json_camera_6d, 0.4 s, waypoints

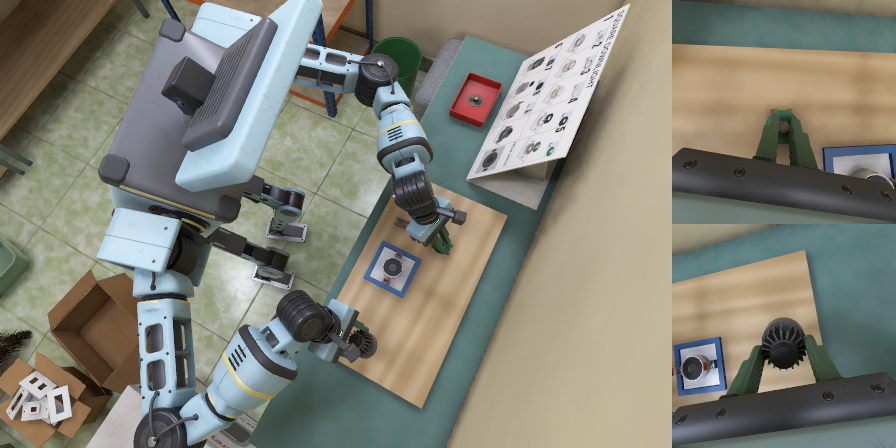R 45 254 872, 52 44 74, -44 87 -21, 50. L 266 48 999, 48 58 66, -66 73 -17, 14. Base. Camera 1025, -10 -31 -95
{"right": {"position": [0.045, 0.254, 0.872], "rotation": [0.738, 0.212, -0.641, -0.435, 0.875, -0.212], "gripper": 0.050}, "left": {"position": [0.266, 0.048, 0.999], "rotation": [0.582, 0.357, -0.731, -0.659, 0.734, -0.165], "gripper": 0.014}, "base": [0.000, 0.000, 0.000]}

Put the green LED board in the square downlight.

{"right": {"position": [0.045, 0.254, 0.872], "rotation": [0.737, 0.212, -0.642, -0.435, 0.875, -0.212], "gripper": 0.040}, "left": {"position": [0.266, 0.046, 0.994], "rotation": [0.582, 0.356, -0.732, -0.659, 0.734, -0.167], "gripper": 0.000}, "base": [0.000, 0.000, 0.000]}
